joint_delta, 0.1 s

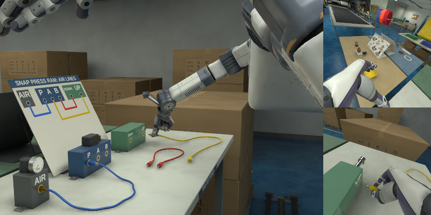R joints 68 59 -100 68 39 -56 139, 610 -582 50, 41 0 -91, -2 -100 -1, 3, tips 16 33 125, 17 58 126, 6 44 63, -10 43 56, -22 42 51. L joints -37 55 91 141 71 -99 97, 321 492 444, 69 -26 -68, -27 -96 9, 96, tips 15 12 123, 21 -106 124, 4 -106 125, -13 -107 122, -28 -104 102. Torso joints 814. Base. Camera 59 804 387, 35 -93 -14, -94 -35 0

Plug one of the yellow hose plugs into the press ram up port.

R500498501496499502499497t501509497i500491497m500501500r500500500l500500500 L500500499500499501500500 B500500500
